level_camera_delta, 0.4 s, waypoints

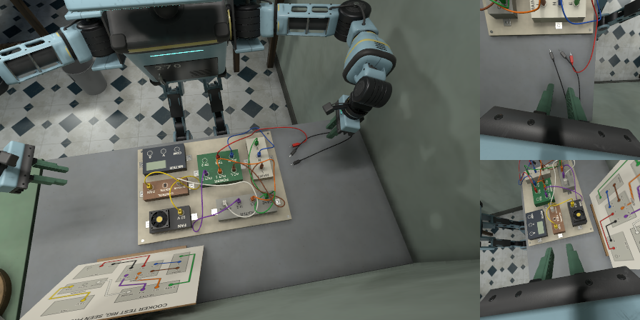R -471 636 235, 57 82 9, 16 0 -99, 25. L 305 739 434, -19 98 2, 10 0 100, 25. Base. Camera 932, 0 91 40, 100 0 0

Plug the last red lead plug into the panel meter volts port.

R500500500 L472540506499476523523 B500500500
